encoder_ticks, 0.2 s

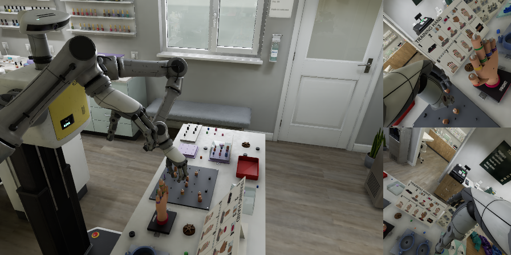R joints 70 75 -25 117 -100 102 -128, 515 -260 573, 0 0 -100, 100 0 0, 104, tips 9 -10 133, 25 112 135, 7 113 135, -11 113 131. L joints 78 48 -121 124 8 -57 113, 523 97 152, 0 2 -100, -94 35 0, 24, tips 15 -30 134, 25 -71 135, 7 -70 136, -11 -43 71. Torso joints 884. Base. Camera 812 -812 951, -20 85 -49, 97 24 1
2841,2904,1762,3380,914,3205,596,104,9,-10,133,25,112,135,7,113,135,-11,113,131,2940,2596,666,3456,2137,1402,3332,24,15,-30,134,25,-71,135,7,-70,136,-11,-43,71,884,0,0,2048

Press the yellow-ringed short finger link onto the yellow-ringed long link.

2839,2903,1762,3381,912,3204,597,104,9,-10,133,25,112,135,7,113,135,-11,113,131,2869,2630,653,3352,2014,1553,3301,24,15,-31,134,25,-71,135,7,-71,136,-11,-43,71,886,0,0,2048
